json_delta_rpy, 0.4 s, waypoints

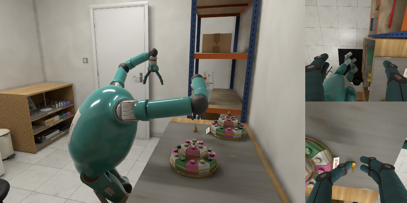R 504 -150 139, 0 0 -100, -93 37 0, 18, tips 0 -18 145, 12 17 146, -12 17 147. L 395 316 294, 0 1 -100, 80 -60 0, 126, tips 0 75 145, 12 -74 147, -12 -74 147. Base. Camera -143 -1162 541, 33 91 -25, 94 -34 -1

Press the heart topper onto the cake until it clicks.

{"right": {"position": {"x": 38.3, "y": 48.5, "z": -55.6}, "rotation": {"roll": 0.1, "pitch": -0.5, "yaw": 2.8}, "grip": 0.14, "thumb": {"thumb_x": 0.0, "thumb_y": 0.8, "thumb_z": -0.1}, "index": {"index_x": 0.0, "index_y": 0.1, "index_z": 0.0}, "middle": {"middle_x": 0.0, "middle_y": -0.3, "middle_z": 0.0}}, "left": {"position": {"x": 0.2, "y": -0.2, "z": 0.2}, "rotation": {"roll": -0.1, "pitch": 0.0, "yaw": 0.0}}, "base": {"forward": 0.0, "left": 0.1, "turn_left": 0.0}}
